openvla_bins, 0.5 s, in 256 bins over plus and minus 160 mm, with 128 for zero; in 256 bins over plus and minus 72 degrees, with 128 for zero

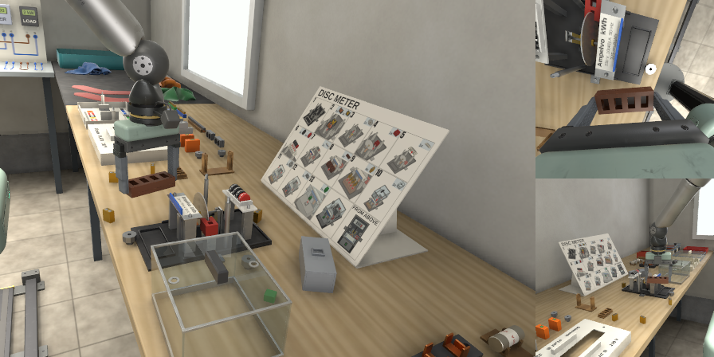R -233 3 756, -10 92 38, -68 22 -70, 95. Base. Camera 414, 10 -92 -38

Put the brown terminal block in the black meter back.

143 123 96 134 71 104 200 128 128 128
